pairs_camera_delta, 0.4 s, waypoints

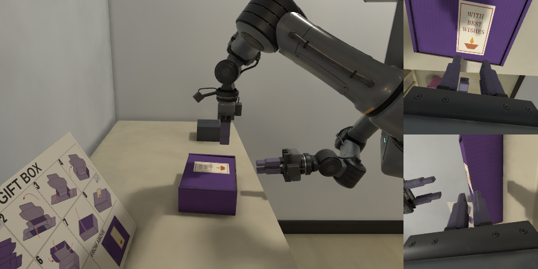R 188 103 996, -99 7 12, 11 94 31, 14. L 72 12 975, -3 94 33, 8 -32 94, 36. Base. Camera 510, 3 -94 -33

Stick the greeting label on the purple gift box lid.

done
